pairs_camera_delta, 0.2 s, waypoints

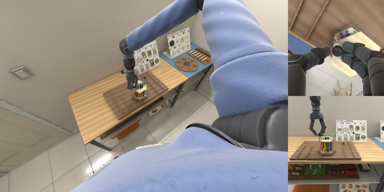R -98 -86 881, 0 57 82, 38 -76 52, 23, tips 0 -23 177, 15 22 178, -15 22 178. Base. Head -20 55. Camera 889, 0 -57 -82

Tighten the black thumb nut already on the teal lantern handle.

position x=+1 y=+0 z=+0 rotation rx=-0.1 ry=-0.3 rz=-0.5 grip=-7 thumb thumb_x=+0 thumb_y=+5 thumb_z=+0 index index_x=+0 index_y=-4 index_z=+0 middle middle_x=+0 middle_y=-4 middle_z=+0 | base forward=+0 left=+0 turn_left=+0.0 | head pan=+0.2 tilt=+0.0
